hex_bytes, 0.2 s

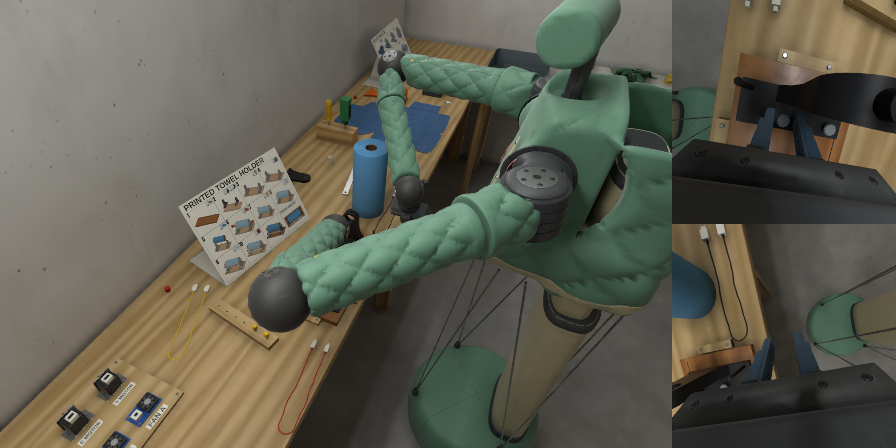R 243 975 1091, 16 93 34, 91 0 -42, 29. L -39 1050 870, -15 94 -31, -90 0 43, 27. Base. Camera 1098, 0 67 75, 100 1 0

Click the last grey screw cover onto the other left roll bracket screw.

800800800800800800BD97FA801823800800800C12800800800
